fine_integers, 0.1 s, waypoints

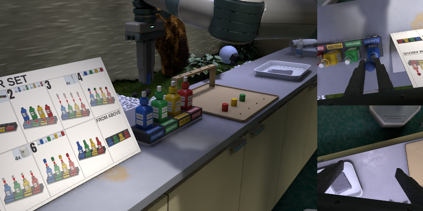R 481 -260 310, 0 0 -100, 14 99 0, 128. L 465 652 201, 0 -1 -100, -25 97 -1, 23. Base. Camera -354 1265 458, 74 -60 -32, -63 -78 1
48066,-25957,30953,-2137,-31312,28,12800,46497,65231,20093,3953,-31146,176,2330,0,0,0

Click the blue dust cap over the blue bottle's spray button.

48063,-26036,30932,-2136,-31306,12,12800,46442,66298,20170,3773,-31145,36,0,49,-25,0
